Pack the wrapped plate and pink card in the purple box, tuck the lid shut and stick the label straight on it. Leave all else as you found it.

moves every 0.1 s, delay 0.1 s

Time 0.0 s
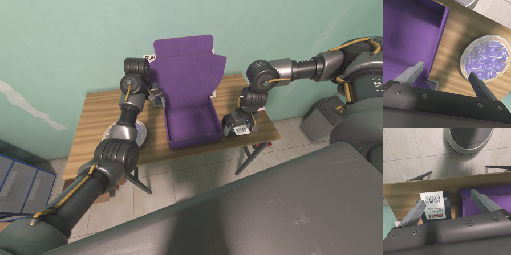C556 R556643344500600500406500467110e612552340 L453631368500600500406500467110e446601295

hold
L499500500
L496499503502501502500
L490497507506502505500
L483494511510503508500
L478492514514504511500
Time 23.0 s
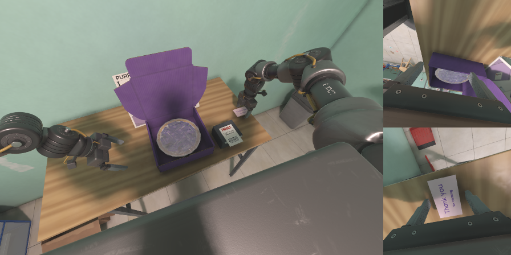C556 R580671397500600500536500407077e592564348 L432636311547587518463500593110e355561259

hold
hold
R501499500
R500493500
R500486500
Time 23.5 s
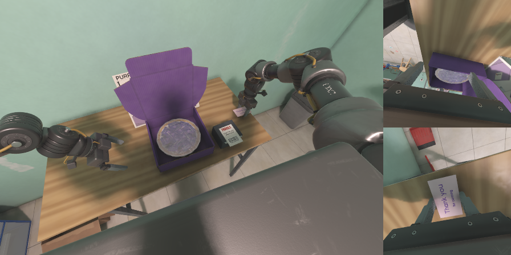C556 R580671397500600500536500407057e592564348 L432636311547587518463500593110e355561259

R500480500
R500477500
R500472500
R500471500
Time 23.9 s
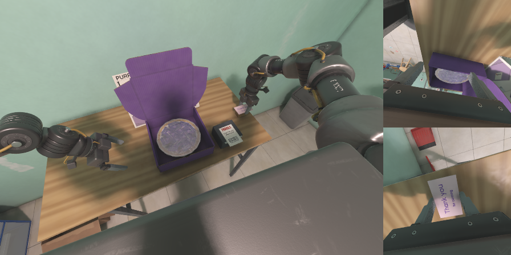C556 R580664397500600500536500407057e595559348 L432636311547587518463500593110e355561259

R500480500
hold
R500499500
hold
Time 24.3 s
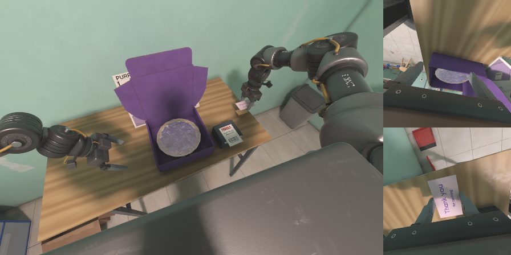C556 R580656397500600500536500407057e598554348 L432636311547587518463500593110e355561259

hold
hold
hold
R501500500
hold
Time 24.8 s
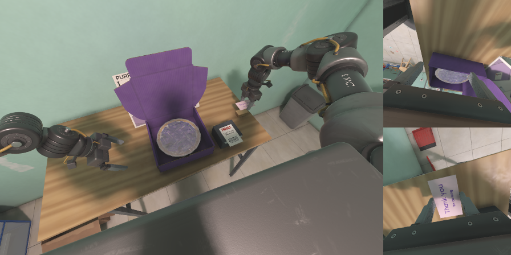C556 R580656397500600500536500407057e597554347 L432636311547587518463500593110e355561259

hold
R500500500
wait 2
B496500503
B483500511
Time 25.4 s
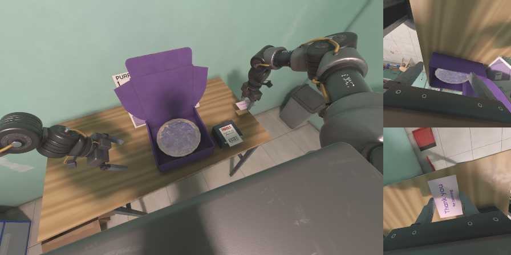C556 R580656397500600500536500407057e597554347 L432636311547587518463500593110e355561259

B470499520
B464499524
R500495494 L500497492 B469499520
L500499498 B483500510
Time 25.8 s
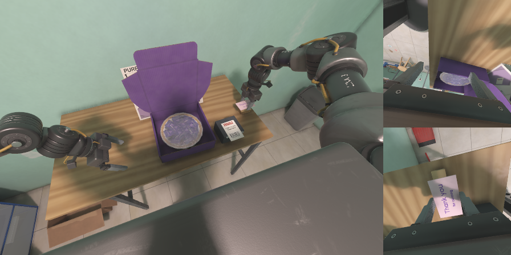C556 R580656398500600500536500407057e598554349 L432636311547587518463500593110e354561262

hold
hold
hold
hold
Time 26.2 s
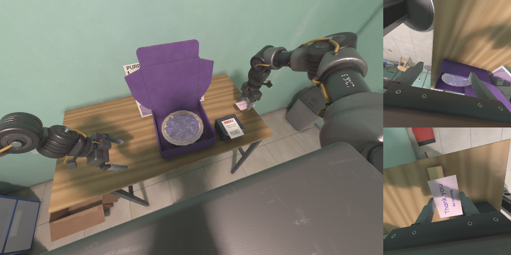C556 R580657396500600500536499407057e598554345 L433637310547587518463500593110e355561257

hold
hold
hold
hold
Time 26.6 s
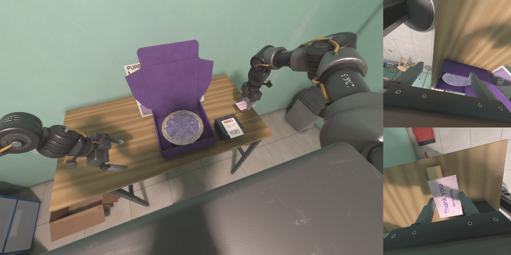C556 R580656398500600500536500407057e597554349 L432636311547586519463499593110e355561260

hold
hold
R478486493500501500500 L503485511501500497460
R455476489 L506471526502501495460
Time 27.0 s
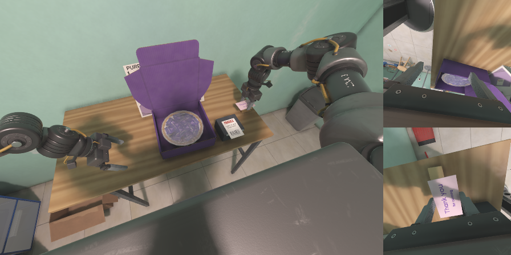C556 R580656397500600500536500407057e597554347 L432636311547586518463500593110e355561259

R440476487500501500500 L508463537503501493460
R440484484500502500500 L507465537502501493460
R438489481e476492508 L507464538502501493460
R439492479500501500500 L506464536503501494468
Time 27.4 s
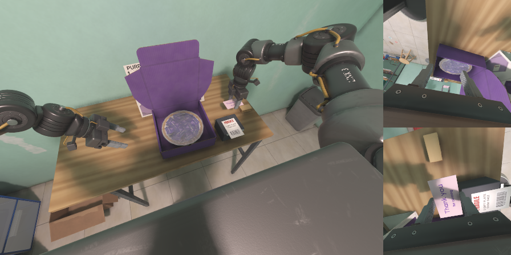C556 R556648391500600501534501406057e593550349 L436622325555581520465501594060e357556264

R438495477500501500500 L506464536503501494500
R438498476 L505464537503501493500
R439500476499501500500 L504465538502501493500e512484518
R439500477499501500500 L504466538502501494500
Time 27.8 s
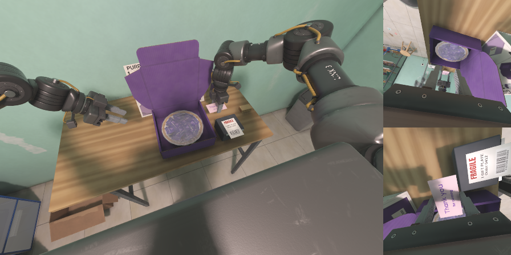C556 R532646382500600501533501406057e580549353 L438607340562575522466500594035e361551271

R440500477500501500500 L504466538502501494500
R439499476500501500500e450503502 L505466538503501494500
R440498475e449500499 L504466538503500494500
R441499477500501500500 L504466538502500495500
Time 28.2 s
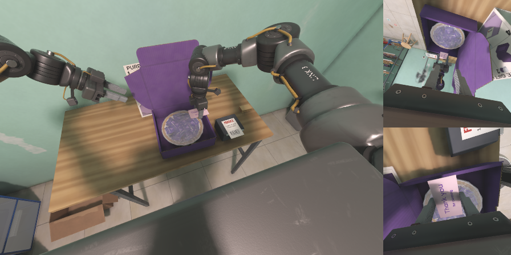C556 R507646373501600500531500405057e561551354 L439594355569569523468500595035e367545279

R451508481 L503467538502500495500
R465521487 L504467538502501495500
R483533493 L505467539502501495500
R495536498500500501500 L507466540502501495500
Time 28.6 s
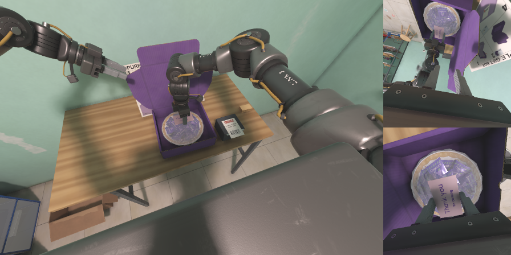C556 R489651366501600500531500405057e544554353 L441580371574563524469500595035e377538289

R501530500 L507468540502500495500
R501520500500500500521 L507470537502500496500
R500509500 L504480524
R500503499
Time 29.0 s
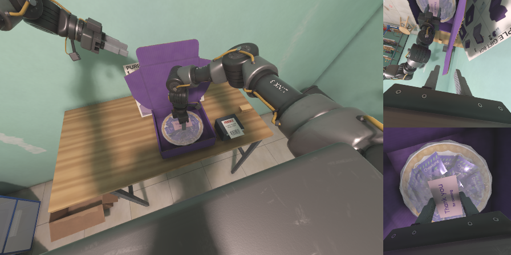C556 R489661365501600500530499405063e539562350 L443567386578558524470500596035e395529299

L498499501501499499500
hold
hold
hold
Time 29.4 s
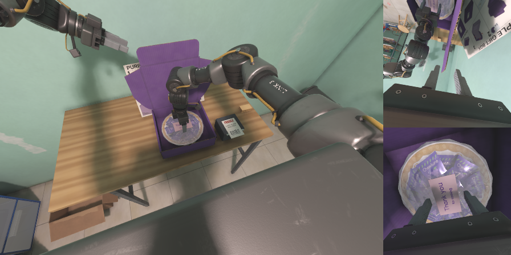C556 R489662365501600500530500405078e540563351 L443566387579557525470500595035e399528301

hold
hold
hold
R500485498 L512508500
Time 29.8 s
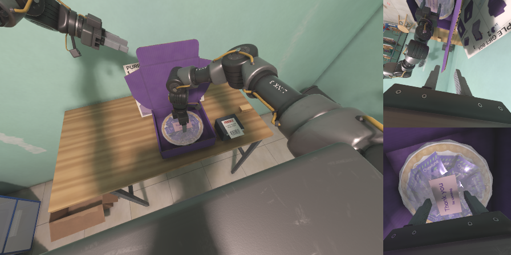C556 R489662365501600500530500405078e539563350 L443567387578557525470500595035e399528301

R501470498500500501462 L524517502
R504454500e514467507 L532522504500500501500
R510447503500500502500e518458508 L529520507501499501465
R523450512499500504500e536461506 L519512505
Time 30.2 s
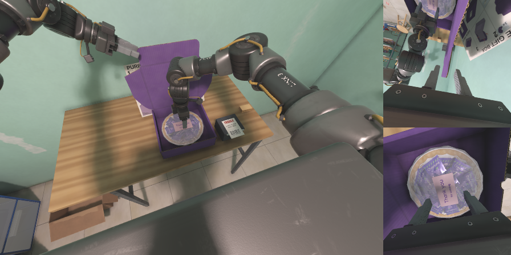C556 R490649365500600500530500405070e543556352 L452573388578557525470499595035e401532303

R537462519497500507500e554474506 L507505500502500500500
R546470523496500510500e565483502 L502503495512500504500
R548471525496500511500 L503503491523500508500
R548471525496499511500 L504505488530500510500
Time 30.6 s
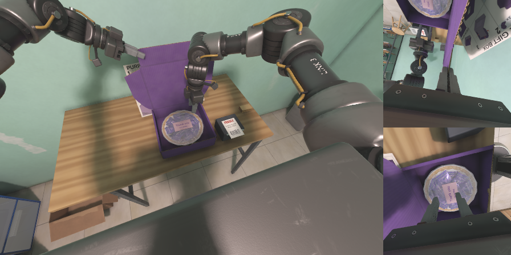C556 R505633373489599497530501405040e562543355 L455575388576557532470488595002e398536302

R547471526496499512500 L504506488532500509500
R547472528496500513500 L503507489532500509500
R545470530496500515500 L503509490532500509500
R542469532495500516500e535491489 L503510491532500509500
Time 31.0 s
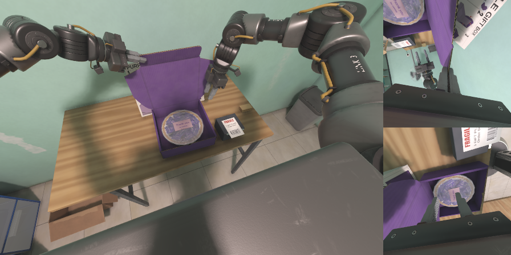C556 R523620384472596492531501405040e586539351 L457576383568549554475446580002e380546292

R538468534495500517500e522489492 L503511492532500509500
R529467538494500520500 L503512493531500509500
R520468541493500522500e478493508 L503513494530501509500
R505469544494501523500e458498513 L502512497528501508500
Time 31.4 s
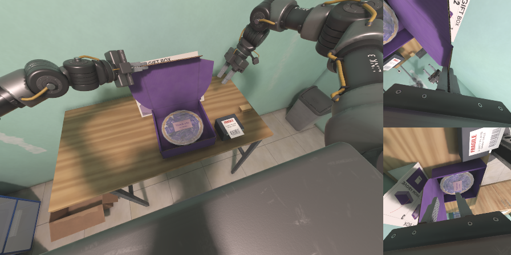C556 R537608398448584484531501405040e595536348 L458581379563529572484414549002e372558284

R491472545495501522500e449510515 L501512498526501508500
R486479535495499518500e456524512 L501512498526500508500
R491489518e475519506 L501513499528500508500
R497498504e492509502 L501514499530501509500
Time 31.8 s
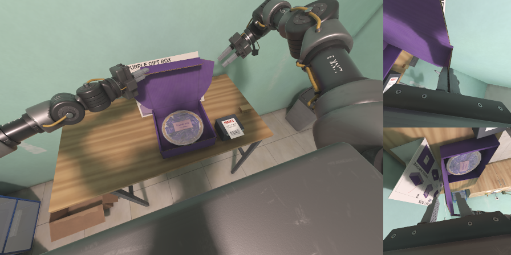C556 R536598413428566479531503405040e578540353 L459586378561508579495401514002e372572279

R499500500500501501500 L501514500531501510500
L500514501531500510500
L499514504531500510500
L498514506532499510500
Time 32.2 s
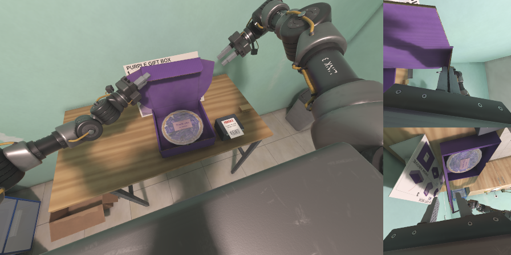C556 R535597414427565479530503405040e575542354 L458591378562483576509405471002e376586277

L498513507531499510500
L499509505522499507540
R500500499 L500501500502499501540
L501494496482498495540
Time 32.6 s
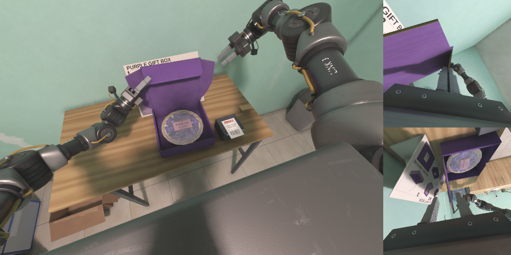C556 R535598414427565479530503405040e575542353 L458595380566464566518422440002e387596279

L501490494473498492540e473478492
L496493487474499492527
L484498475482500494500
L473504467486500496494
